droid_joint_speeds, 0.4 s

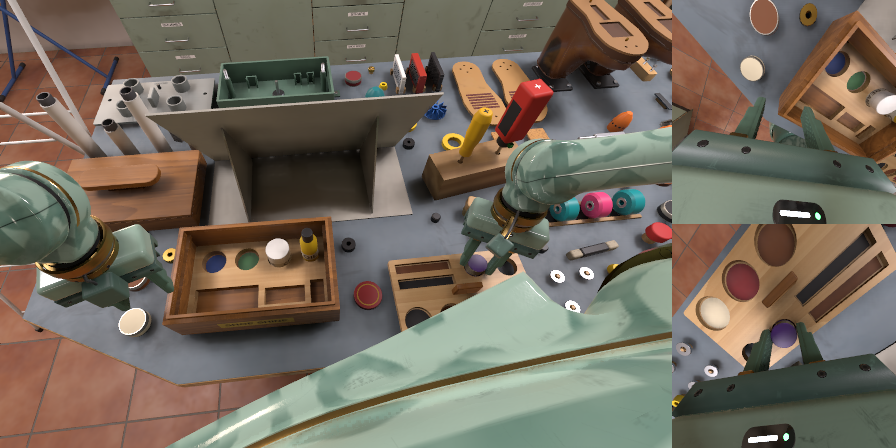R joints -7 89 -29 131 91 -69 -71, 227 -354 43, -13 16 -98, 74 67 1, 35. L joints 78 43 -89 122 107 -107 114, 373 158 122, -2 1 -100, 2 -100 -1, 51. Torso joints 350. Base. Head -25 60. Camera 123 -28 570, 46 -21 -86, -42 -91 0

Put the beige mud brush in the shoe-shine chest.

[0.01, 0.05, 0.01, 0.03, 0.04, 0.02, 0.00, 0.61, 0.00, 0.00, 0.00, 0.00, 0.00, 0.00, 0.00, 0.54, 0.000, 0.000, 0.000, 0.000, 0.00, 0.00]
